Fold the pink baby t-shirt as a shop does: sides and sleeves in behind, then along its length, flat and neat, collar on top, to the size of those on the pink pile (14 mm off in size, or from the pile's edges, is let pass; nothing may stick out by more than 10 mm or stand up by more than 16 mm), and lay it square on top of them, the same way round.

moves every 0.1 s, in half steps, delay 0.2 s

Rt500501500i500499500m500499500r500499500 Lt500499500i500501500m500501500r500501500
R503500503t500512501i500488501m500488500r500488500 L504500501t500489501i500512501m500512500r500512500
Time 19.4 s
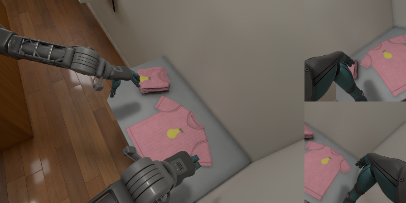C558 R519637277500600500588499548096t515488623i521606624m504606625r487607622e424586211 L475647356500600500413500451096t515512623i521394624m504394625r487393622e365591369

R506502509t500512501i500486501 L509498502t500488501i500514501
R515502517t500514501i500487501m500488500r500489500 L521496501t500486501i500513500m500512500r500512500e520496507
R524504527t500513500i500488500m500488500r500488500 L532496502t500487500i500512500m500512500r500512500e536492519
R532506535t500512500i500489500m500488500r500488500 L545496505t500488500i500512500m500512500r500512500e548488516
R536508542t500512500i500490500m500488500r500489500 L552494507t500488500i500512500m500512500r500512500e551490503
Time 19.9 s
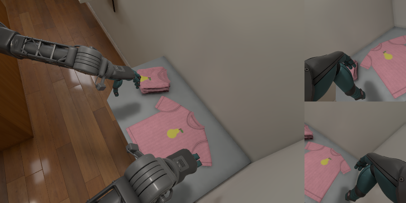C558 R520638278500600500588500548077t515501624i521591626m504594625r488595622e426587213 L477646356500600500413500451077t515500624i521409625m504406625r488405622e367591369

R539508544t500510500m500488500r500489500 L554492502t500489500i500505500m500511500r500511500e550490493
R541508545i500496500m500498500r500494500 L555492504t500497500i500505500m500505500r500505500e551490490
R539508545t500502500i500495500m500496500r500495500 L555494504t500498500m500505500r500504500e551486490
R539508545t500502499i500496499 L553494504t500501500i500501500m500501500r500502500
R539508544500498500500t501514497i500491498m500493498 L555492504t500491498i500504499m500503499
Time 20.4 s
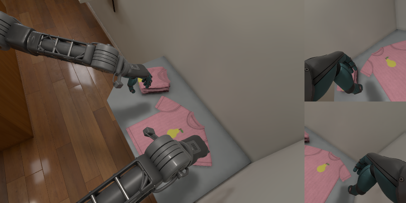C558 R531640290500600501588500548045t515518624i521577626m504578625r488577622e435589223 L491645358500600500413500451045t515483624i521424625m504423625r488423622e380588370

R539508545t500501500i500498500m500499500 L555494506t500499500i500501500m500501500
R538508542t500507499i500496499m500497499 L551494505t500492499i500506500m500503500
R531506537t499493502i500504501m500502501 L544494503t500502501i500499501m500500501
R524504527t500495501 L534496503m500499500
R517504518 L523498502i500497500
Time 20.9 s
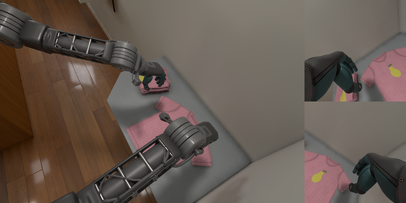C558 R541642302500600500587500549032t515525623i521570625m504573625r488575622e446588235 L505643359500600500413500451035t515478624i521428625m504427625r488425622e394583367

R509504510 L511500501
L504500499
hold
hold
hold
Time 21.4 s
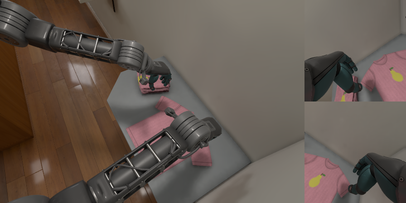C558 R544643305500600500587500549040t515519625i521574625m504575625r488575622e450587240 L509643359500600500413500451040t515480625i521426625m504425625r488425622e399580366

R500498500
hold
Re500508500 L500498500e499508504
R500500500498500501500e501514498 Le500514506
Re501518498 Le500518506
Re501518498 Le499520504
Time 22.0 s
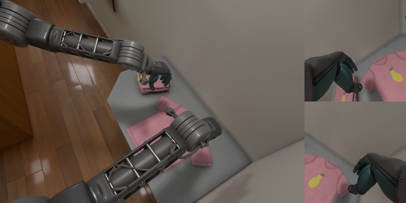C558 R544643305500600500587500549040t515519625i521574625m504575625r488575622e450587240 L510643359500600500413500451040t515480625i521426625m504425625r488425622e399581366

Re501522496 Le499522504
Re501526496 Le499526504
R500498500e501528496 Le499528504
Re501532498 Le499532504
Re503534497 L500498500e500534506
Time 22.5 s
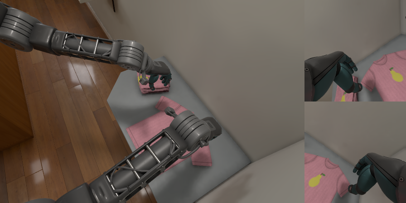C558 R544643305500600500587500549040t515519625i521574625m504575625r488575622e450593239 L510643359500600500413500451040t515480625i521426625m504425625r488425622e399587367

Re505536497 Le502536506
Re505538497 Le503536505
Re505538497 Le503538505
Re508538498 Le503538505
Re508538498 Le505538505
